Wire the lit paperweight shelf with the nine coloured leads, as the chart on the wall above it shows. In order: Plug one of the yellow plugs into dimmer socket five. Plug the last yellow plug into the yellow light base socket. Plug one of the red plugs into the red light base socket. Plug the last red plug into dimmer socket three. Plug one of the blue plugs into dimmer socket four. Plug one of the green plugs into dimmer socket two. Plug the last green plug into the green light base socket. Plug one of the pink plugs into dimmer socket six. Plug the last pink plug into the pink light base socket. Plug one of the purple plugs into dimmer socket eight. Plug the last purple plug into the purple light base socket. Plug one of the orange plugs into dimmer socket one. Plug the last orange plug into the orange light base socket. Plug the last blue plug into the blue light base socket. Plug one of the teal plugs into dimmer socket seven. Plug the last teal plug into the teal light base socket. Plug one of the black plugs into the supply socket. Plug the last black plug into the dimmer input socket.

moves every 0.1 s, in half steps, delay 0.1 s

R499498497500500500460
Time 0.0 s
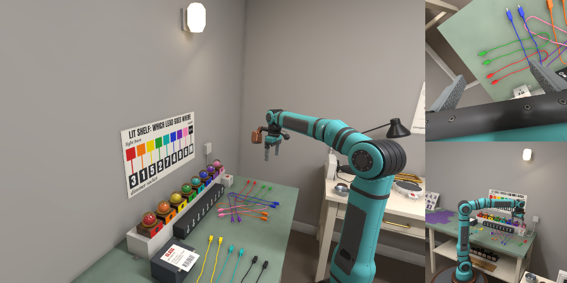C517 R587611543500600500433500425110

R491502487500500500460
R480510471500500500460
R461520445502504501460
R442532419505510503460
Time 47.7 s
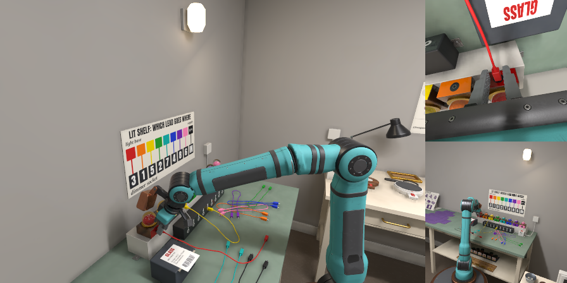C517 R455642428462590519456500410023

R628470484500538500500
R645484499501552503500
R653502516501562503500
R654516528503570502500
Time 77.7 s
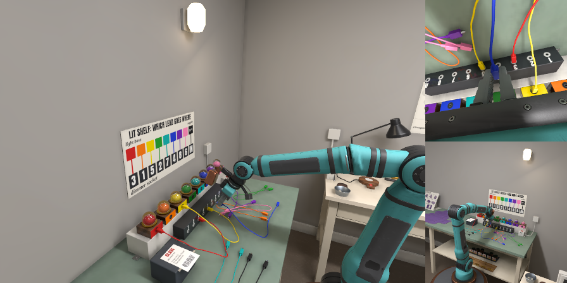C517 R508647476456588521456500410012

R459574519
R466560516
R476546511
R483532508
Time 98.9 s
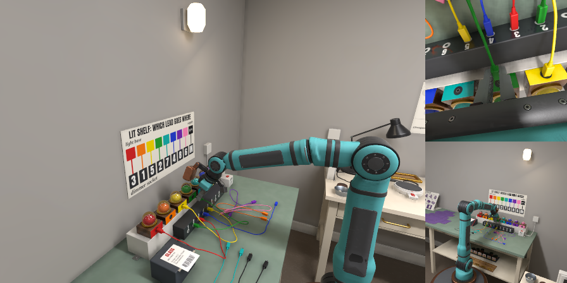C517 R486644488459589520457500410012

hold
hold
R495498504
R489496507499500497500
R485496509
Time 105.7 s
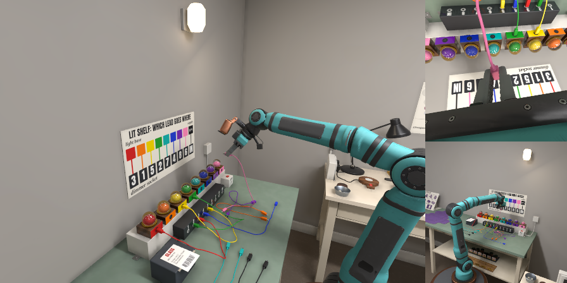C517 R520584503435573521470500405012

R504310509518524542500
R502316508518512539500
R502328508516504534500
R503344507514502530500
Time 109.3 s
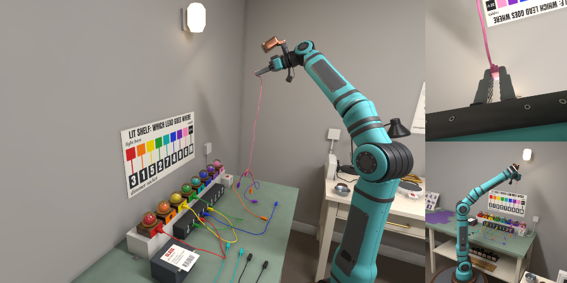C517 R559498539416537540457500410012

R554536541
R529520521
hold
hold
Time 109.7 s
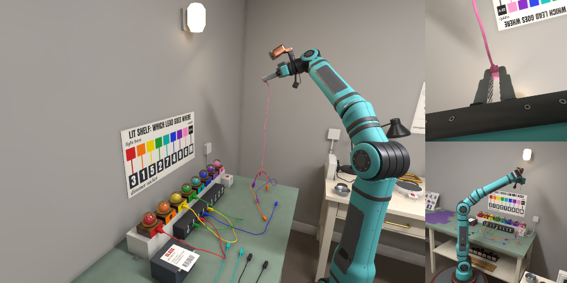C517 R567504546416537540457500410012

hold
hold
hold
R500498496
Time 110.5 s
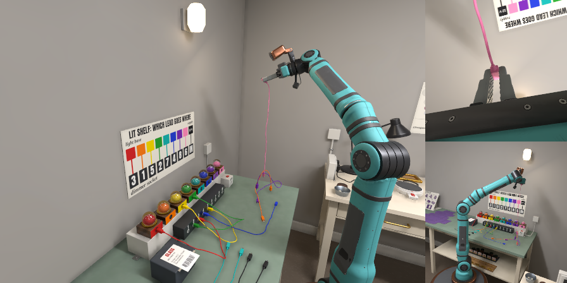C517 R567505545417537540457500410012

hold
hold
hold
hold
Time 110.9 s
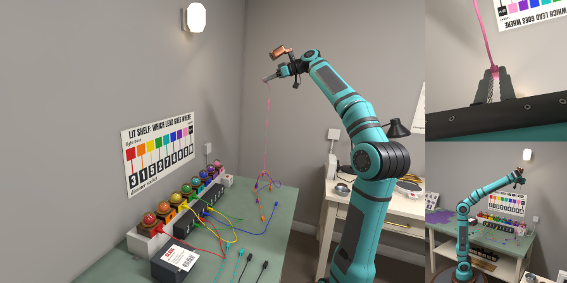C517 R567505545417538540457500410012

hold
hold
hold
hold
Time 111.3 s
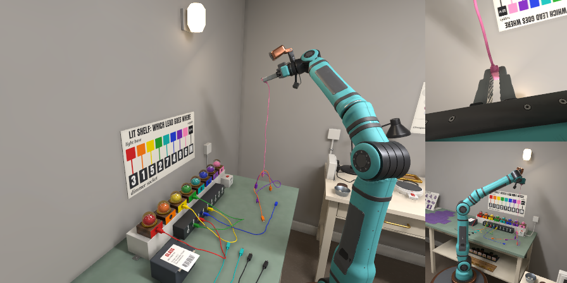C517 R567505545417538540457500410012

R501500484
R498504470
R497508448
R496512431
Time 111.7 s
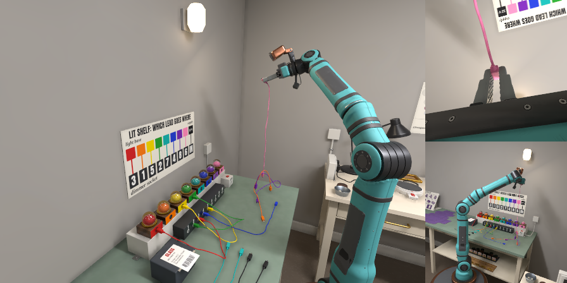C517 R567505544416537540457500410012

R497514422
R496516420
R495516421
R495516421
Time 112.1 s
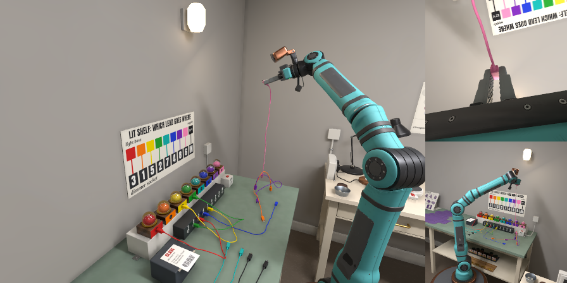C517 R566508531416537541457501410012

R496516420
R496516420
R496516420
R498518421
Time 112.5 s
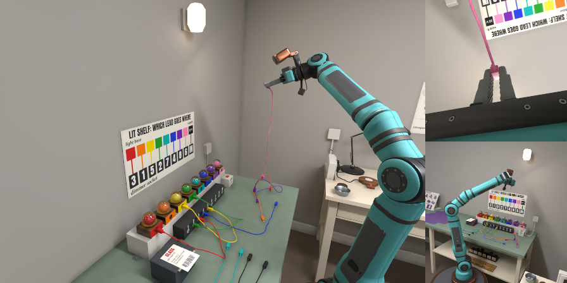C517 R565511518416537541457501410012

R498516423
R497514430
R499508452
R500504474
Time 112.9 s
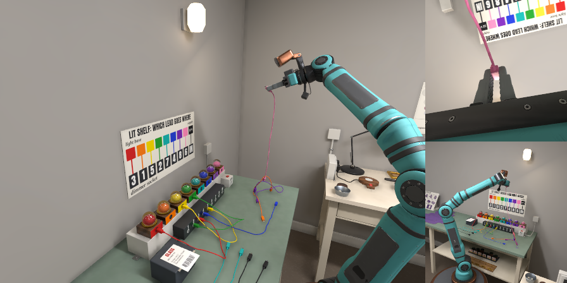C517 R564514506417537541456501410012

hold
hold
hold
hold
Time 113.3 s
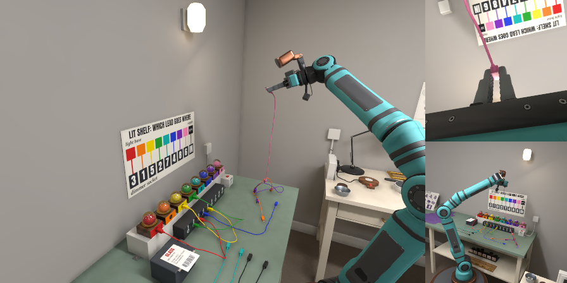C517 R564514504417538540457501410012

hold
R503498499
R504498500
hold
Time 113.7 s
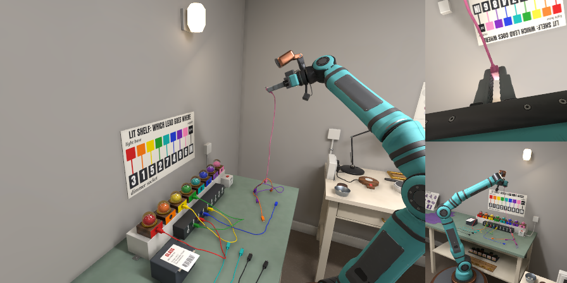C517 R564514504417538540457501410012

hold
hold
R501464498
R500428496
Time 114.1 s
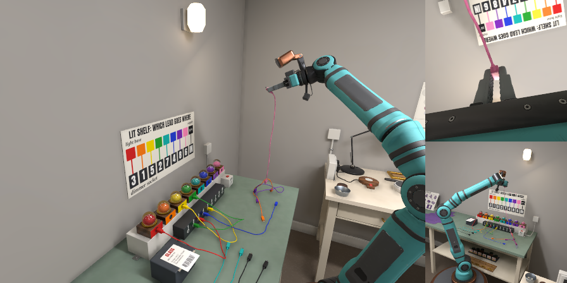C517 R564514505417538540457500410012

R496406491
R489404484
R480414471
R472422461
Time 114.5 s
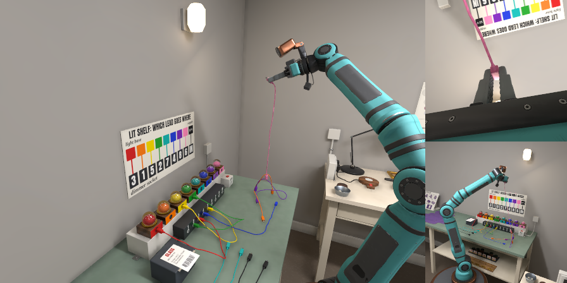C517 R563500503417538540456501410012

R468432454
R466442453
R467454451
R467464451
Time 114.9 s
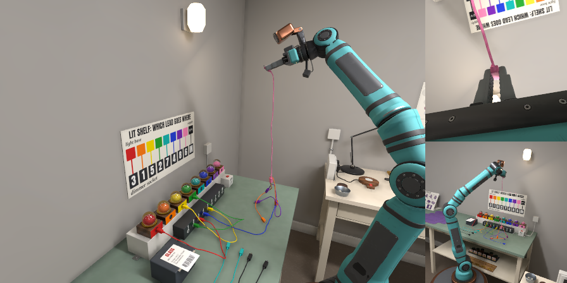C517 R558490496417538541456501410012

R467474451
R465484450
R467496451
R467506451
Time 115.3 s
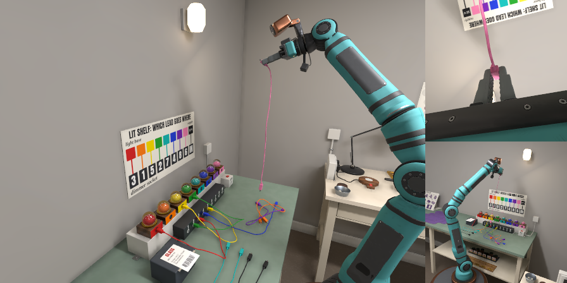C517 R552486490417538541456501410012

R468516454
R472522459
R480520471
hold
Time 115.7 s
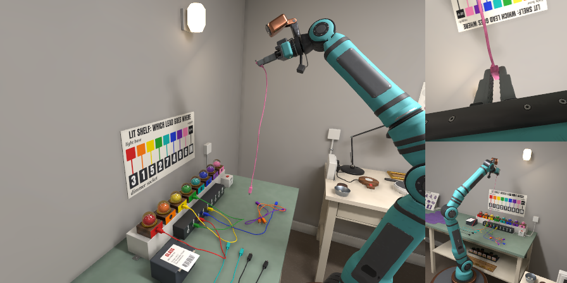C517 R546489482417538541456501410012

hold
hold
hold
hold
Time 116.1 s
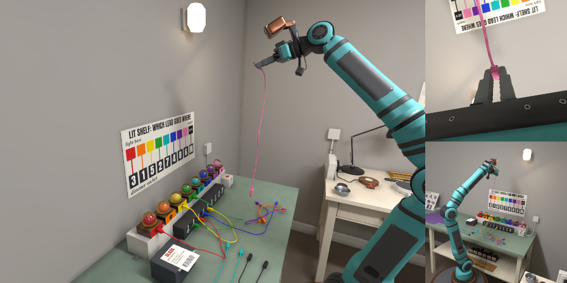C517 R545490480417537540457501410012

hold
hold
hold
hold
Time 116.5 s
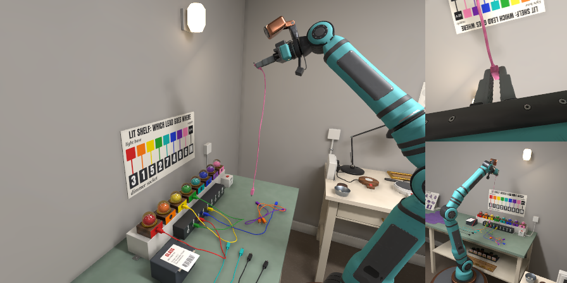C517 R545490480417538540457500410012

hold
hold
hold
hold
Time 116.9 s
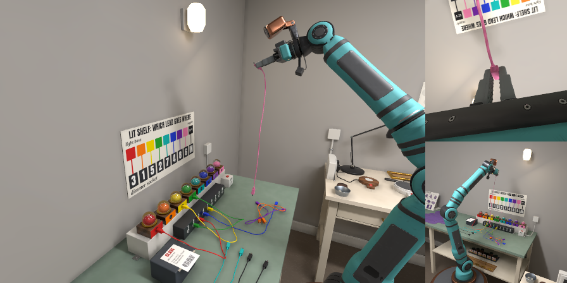C517 R545490480417538540457500410012

hold
hold
hold
hold
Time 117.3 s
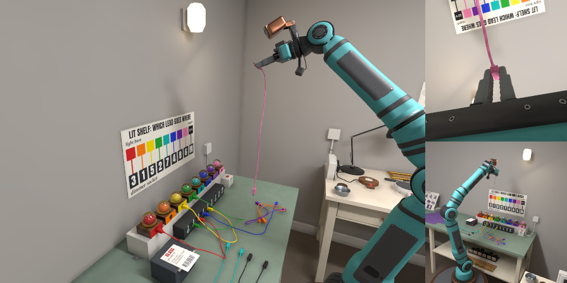C517 R545490480417538540457501410012

hold
hold
hold
hold
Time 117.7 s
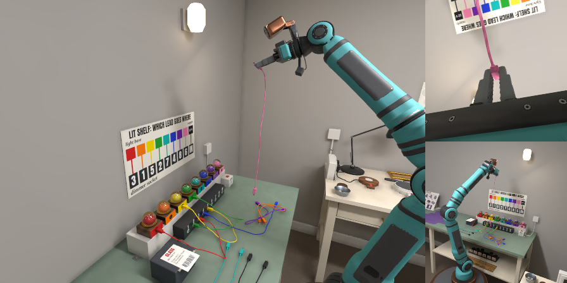C517 R545490480417538540457501410012

hold
hold
hold
hold
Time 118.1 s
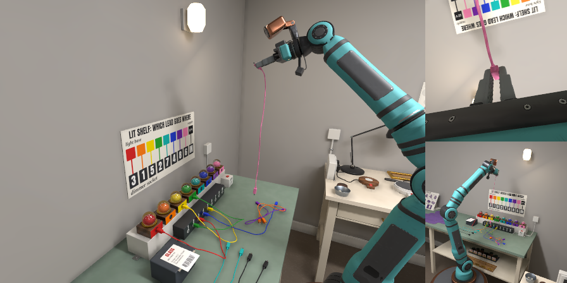C517 R545490480417538540457501410012

hold
hold
hold
hold
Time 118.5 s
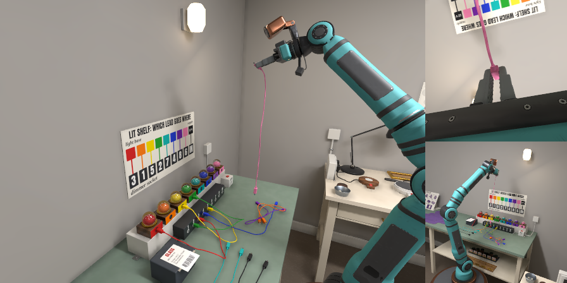C517 R545490480417538540457501410012

hold
hold
hold
hold
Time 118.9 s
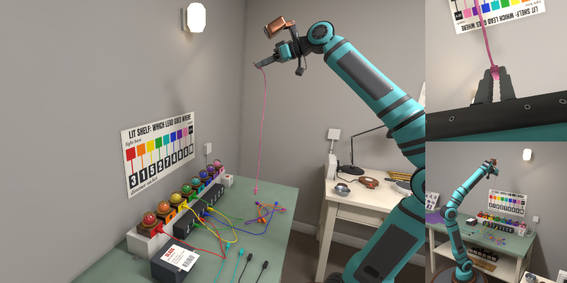C517 R545490480417538540457500410012

hold
R501466498
R502438504
R504424528
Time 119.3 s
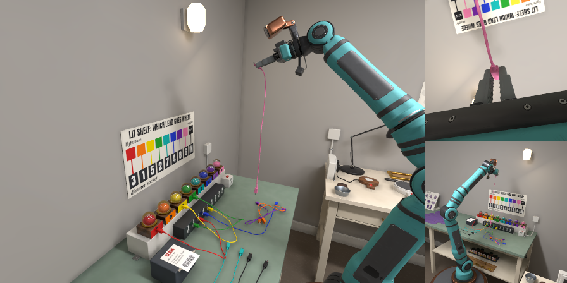C517 R545487480417538540457501410012

R508434559
R514454598
R519474628
R523494651
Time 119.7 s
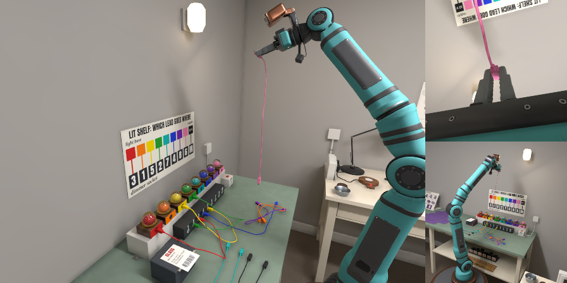C517 R546477491417538540457500410012

R526514665
R528536673
R527556675
R527580675
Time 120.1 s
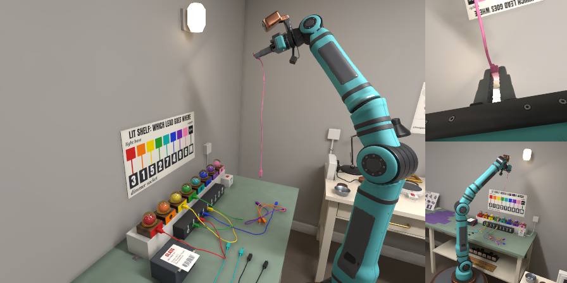C517 R550480518416538540457500410012

R527600675
R527624675
R527646675
R526670670
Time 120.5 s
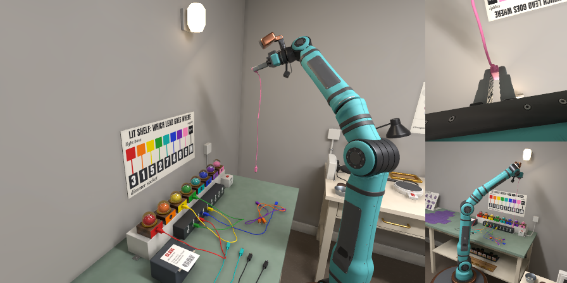C517 R554498548416537540457500410012

R523690659
R524676593498502496500
R526644507496502491500
R528614425493502484500
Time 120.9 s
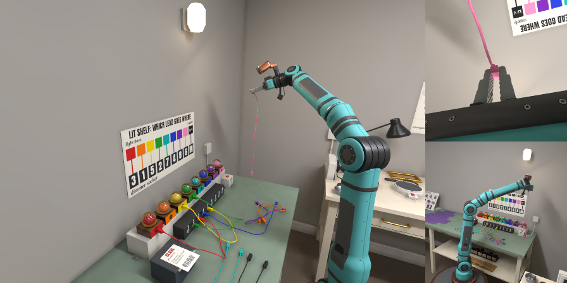C517 R557524571416537540457500410012

R529604382493500481500
R527608371489500479500
R525616369488500478500
R517616367488500478500
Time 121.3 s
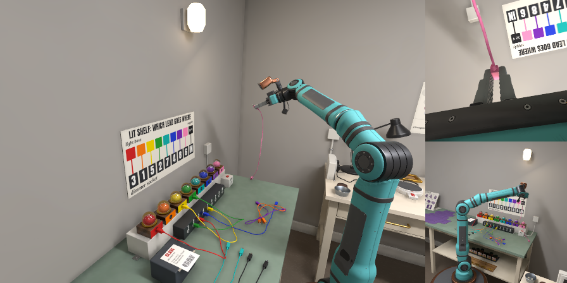C517 R562544557420545539456501410012

R510618367489500476500
R504620370489498476500
R495622372489498476500
R489624375488500478500
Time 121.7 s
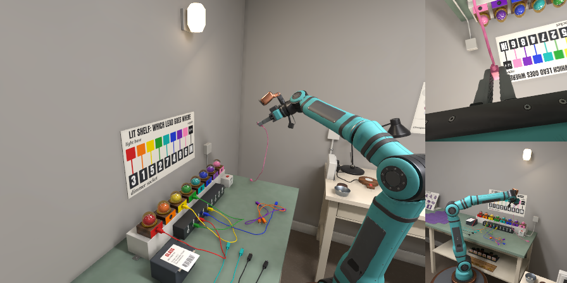C517 R564564535426557536456500410012

R483624376488500478500
R477624379488500478500
R467626383489500476500
R456628390489500476500
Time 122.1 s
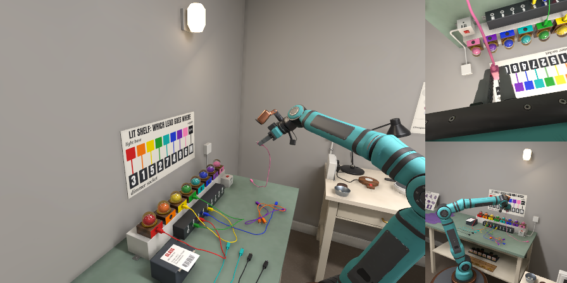C517 R560587513435570532456500410012

R446630398489498476500
R432630413488498478500
R416630426488498478500
R404628447488500478500
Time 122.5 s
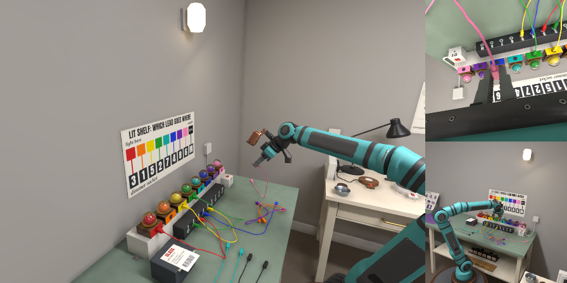C517 R551609496446580527456501410012

R394628466489500479500
R388628494492500483500
R388626517493498489500
R394620533
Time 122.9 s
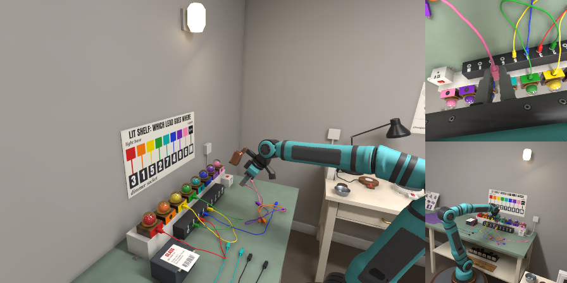C517 R536628491455586523456501410012

R406610540
R422600538
R437590533
R450580527
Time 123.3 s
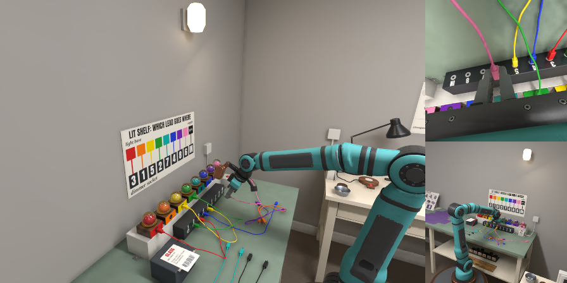C517 R519647497457588521457501410012

R461568520
R472552515
R479538511
R487522506
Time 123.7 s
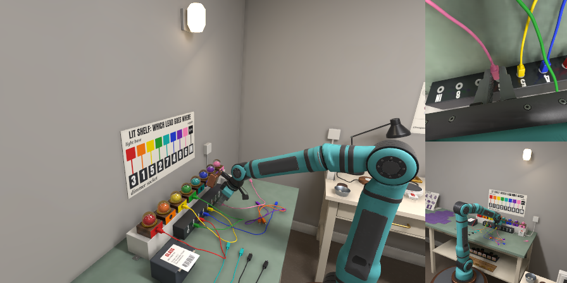C517 R512660501457588521457500410012

hold
hold
hold
R495496504
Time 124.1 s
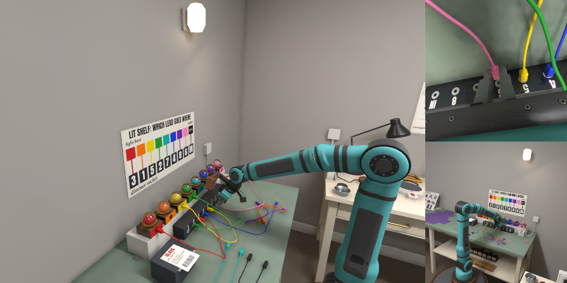C517 R510663501457588521457500410012

R487496509
R484498511
R483498508
R484498507
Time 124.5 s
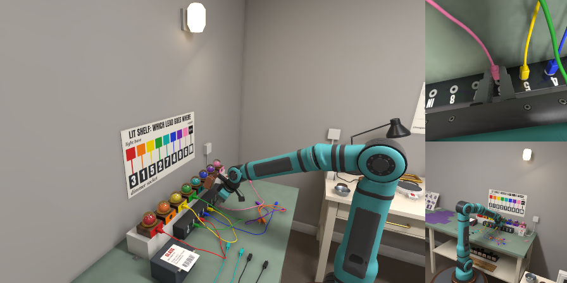C517 R508663503457588521457500410012

R484498507
R483498508
R483498508
R486498508
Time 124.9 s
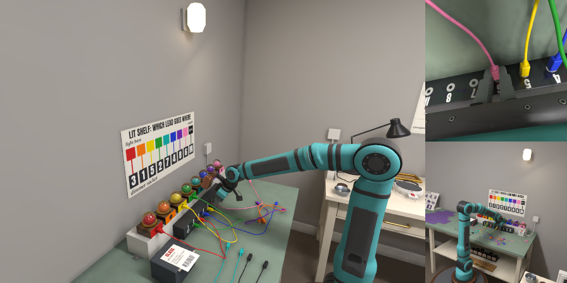C517 R506663504457588521457500410012

hold
hold
hold
hold
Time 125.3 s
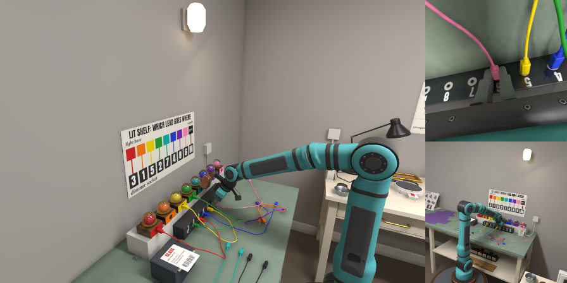C517 R504663504457588520457500410012

R500498500502502501510
R502498497502502501511
hold
R508494495
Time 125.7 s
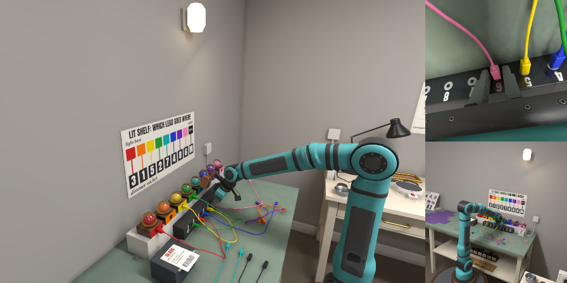C517 R504663504457588521456501410023

R516480493
R530464498
R552452519500508500500
R573450548500518500507
